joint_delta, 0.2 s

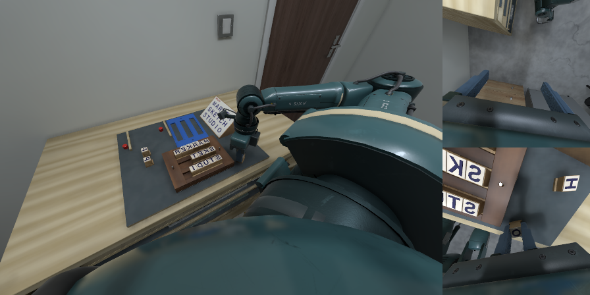R joints 96 96 -102 138 -96 86 25, 272 -352 44, 1 0 -100, 30 -95 1, 21. L joints 99 89 -85 114 -84 102 -82, 349 431 147, 1 -1 -100, -95 30 -1, 110. Torso joints 366. Base. Head -46 46. Camera 85 -58 435, 48 -50 -72, -72 -69 0

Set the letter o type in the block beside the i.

R530487551502562554492479 L500500500499500500500500 B500500500 E501500
